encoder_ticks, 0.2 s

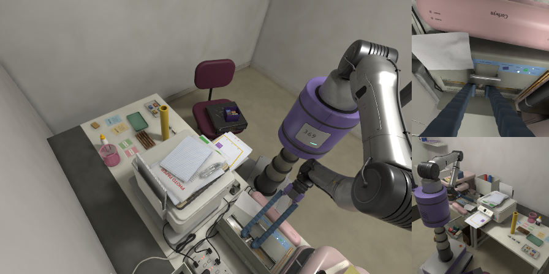R joints -11 87 137 20 -90 19, 628 -28 86, 73 -21 -65, 28 96 1, 31. Torso joints 370. Camera 981 -190 1069, -58 -25 -78, -52 84 12
1925,3036,3611,2275,1020,2261,31,370

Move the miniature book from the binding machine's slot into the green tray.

1921,3041,3606,2280,1024,2259,21,369
